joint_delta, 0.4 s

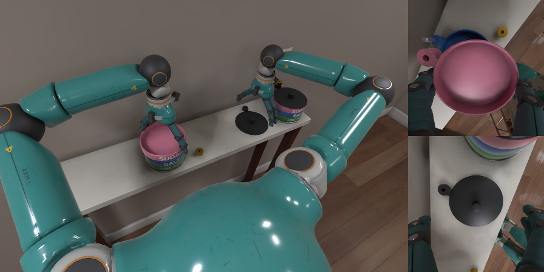R joints 98 106 -65 112 -75 88 18, 435 -404 66, 0 0 -100, -97 -25 0, 126, tips 0 -88 137, 12 86 138, -12 87 139. L joints 128 43 -67 106 -72 97 -56, 402 -13 129, -1 -1 -100, -87 -50 1, 126, tips 0 76 145, 12 -74 146, -12 -75 145. Torso joints 371. Base. Camera -36 116 651, 56 -35 -75, -47 -88 6

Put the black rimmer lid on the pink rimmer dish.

R500500500500500500501500t500514509i500486508m500483508 L496484493444483507457493t500470508i500523506m500523507
